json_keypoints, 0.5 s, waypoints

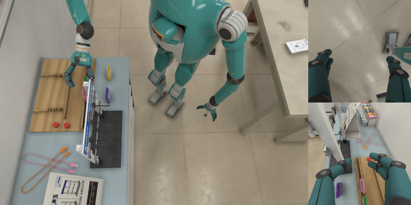R 598 -138 1041, 72 35 -60, 53 -83 15, 40, tips 0 -28 145, 12 31 146, -12 28 146. L 31 364 352, 0 0 -100, 2 -100 0, 126, tips 0 75 145, 12 -74 147, -12 -74 147. Base. Camera 765 391 1916, -33 -23 -92, -62 78 3
{"right": {"points": [511.0, -179.3, 1113.0, 581.7, -112.8, 1036.3, 613.4, -162.9, 1045.6], "thumb": [0.0, -27.5, 145.5], "index": [11.5, 31.5, 146.2], "middle": [-11.5, 27.8, 146.5]}, "left": {"points": [30.2, 364.1, 471.5, 32.6, 290.8, 351.7, 29.0, 436.9, 351.4], "thumb": [0.0, 75.1, 145.5], "index": [11.5, -74.0, 146.6], "middle": [-11.5, -74.0, 146.6]}, "base": [0.0, 0.0, 0.000]}

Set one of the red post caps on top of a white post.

{"right": {"points": [617.6, -173.1, 1034.3, 692.1, -115.2, 954.2, 721.1, -165.9, 967.0], "thumb": [0.0, -26.8, 144.9], "index": [11.5, 31.1, 146.1], "middle": [-11.5, 27.3, 146.1]}, "left": {"points": [29.8, 364.4, 471.4, 32.1, 291.2, 351.5, 28.6, 437.3, 351.3]}, "base": [0.4, 0.5, -0.001]}
